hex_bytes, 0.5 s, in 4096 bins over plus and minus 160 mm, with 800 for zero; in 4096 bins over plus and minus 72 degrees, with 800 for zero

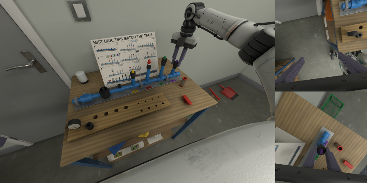R 252 331 538, 0 100 0, 70 0 -72, 31. L -444 278 39, 0 100 0, 95 0 31, 128. Base. Head -18 49. Camera 467, 0 75 66, 100 0 0

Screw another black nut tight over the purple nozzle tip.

7FD8037FF8017FEBDDFD1800800800800800800000800800800800800
